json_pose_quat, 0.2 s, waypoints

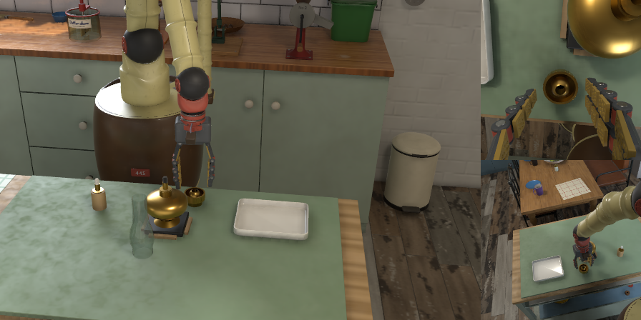R 465 200 89, 0 0 -100, 6 -100 0, 71. Camera 1862 339 914, -88 -1 -48, -2 100 2
{"arm": {"position": [0.465, 0.200, 0.089], "rotation": [0.001, 1.000, 0.029, 0.000], "gripper": 0.071}}

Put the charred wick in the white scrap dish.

{"arm": {"position": [0.478, 0.193, 0.132], "rotation": [0.001, 1.000, 0.016, 0.000], "gripper": 0.034}}
